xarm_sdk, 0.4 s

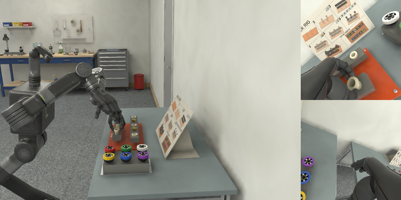R 474 -432 321, 0 0 -100, 88 -47 0, 96, tips 15 -12 123, 21 106 124, 4 106 125, -13 107 122, -28 104 102. L 482 -9 106, 1 0 -100, -100 -1 -1, 26, tips 15 -26 124, 24 -67 125, 6 -68 125, -10 -42 56, -22 -42 51. Base. Camera 579 -1568 706, 7 96 -26, 100 -7 -1
right.set_servo_cartesian([473.8, -431.6, 320.7, -179.7, -0.1, 61.9])
right.set_gripper_position(850)
right.move_thumb(15.0, -12.0, 123.1)
right.move_index(21.1, 105.6, 124.2)
right.move_middle(4.0, 106.3, 125.3)
right.move_ring(-12.5, 106.7, 121.6)
right.move_little(-28.1, 104.4, 102.2)
left.set_servo_cartesian([482.0, -9.1, 105.7, -179.6, 0.2, -89.2])
left.set_gripper_position(233)
left.move_thumb(14.6, -26.2, 124.0)
left.move_index(24.0, -67.3, 124.8)
left.move_middle(6.0, -67.7, 124.9)
left.move_ring(-9.8, -42.1, 56.1)
left.move_little(-21.7, -41.6, 50.6)
base.move(0.0, 0.0, 0.0)

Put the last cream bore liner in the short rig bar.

right.set_servo_cartesian([474.0, -431.6, 320.6, -179.8, -0.1, 61.9])
left.set_servo_cartesian([482.1, -9.2, 96.0, -179.6, 0.2, -89.2])
left.set_gripper_position(103)
left.move_thumb(16.2, -40.5, 119.7)
left.move_index(22.8, -59.7, 122.9)
left.move_middle(6.4, -59.9, 121.9)
left.move_ring(-10.1, -41.5, 56.3)
left.move_little(-21.0, -40.8, 51.0)
